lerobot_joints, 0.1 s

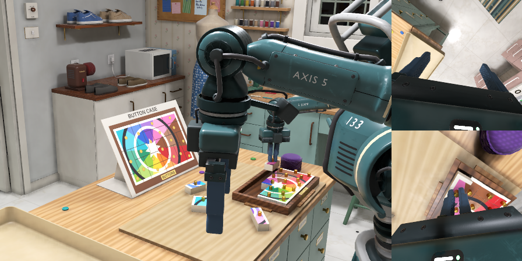R joints 104 105 -118 83 -92 75 51, 258 -654 953, 0 0 -100, -95 -31 0, 10. L joints -4 122 18 91 123 -101 11, 372 451 1290, 0 0 -100, 0 100 0, 110. Torso joints 487. Base. Camera 328 1016 1569, 13 -95 -30, -99 -15 2
{"right_j1.pos": 103.6, "right_j2.pos": 104.6, "right_j3.pos": -117.7, "right_j4.pos": 83.0, "right_j5.pos": -91.6, "right_j6.pos": 75.1, "right_j7.pos": 51.1, "right_grip.pos": 10, "left_j1.pos": -4.2, "left_j2.pos": 122.0, "left_j3.pos": 18.5, "left_j4.pos": 90.8, "left_j5.pos": 122.8, "left_j6.pos": -101.0, "left_j7.pos": 10.6, "left_grip.pos": 100, "t1.pos": 487.2, "forward.pos": 0.0, "left.pos": 0.0, "turn_left.pos": 0.0}

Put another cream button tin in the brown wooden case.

{"right_j1.pos": 102.7, "right_j2.pos": 103.7, "right_j3.pos": -120.0, "right_j4.pos": 82.3, "right_j5.pos": -90.5, "right_j6.pos": 72.0, "right_j7.pos": 51.1, "right_grip.pos": 0, "left_j1.pos": -4.2, "left_j2.pos": 122.1, "left_j3.pos": 18.5, "left_j4.pos": 90.8, "left_j5.pos": 122.8, "left_j6.pos": -101.0, "left_j7.pos": 10.6, "left_grip.pos": 100, "t1.pos": 487.2, "forward.pos": -0.1, "left.pos": 0.0, "turn_left.pos": 0.0}
